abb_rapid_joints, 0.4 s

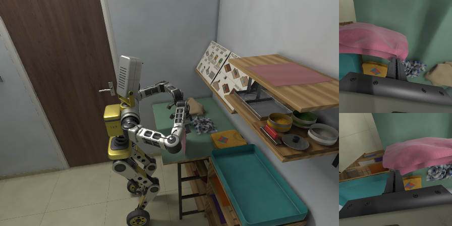R joints 89 43 -71 113 87 -103 68, 428 -157 1003, 18 0 -98, 0 100 0, 3. L joints 95 16 -79 98 86 -100 81, 430 8 1004, 18 0 -98, 1 100 0, 3. Torso joints 365. Base. Camera 158 -1208 1826, 12 84 -53, 98 -17 -5
T_ROB_R: MoveAbsJ [89.4,42.7,-71.5,112.7,86.5,-103.2,68.4], vmax, fine, tool0;
T_ROB_R: g_MoveTo 2.5;
T_ROB_L: MoveAbsJ [95.3,16.0,-79.1,98.3,86.2,-100.0,80.9], vmax, fine, tool0;
T_ROB_L: g_MoveTo 2.7;
Set_torso [365.0];
Set_base [0.0,0.0,0.0];

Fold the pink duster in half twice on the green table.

T_ROB_R: MoveAbsJ [95.8,43.3,-74.1,105.0,87.6,-101.9,60.7], vmax, fine, tool0;
T_ROB_R: g_MoveTo 4.3;
T_ROB_L: MoveAbsJ [99.7,11.2,-79.2,87.7,86.2,-99.5,75.3], vmax, fine, tool0;
T_ROB_L: g_MoveTo 5.7;
Set_torso [363.7];
Set_base [-0.1,-0.1,0.0];
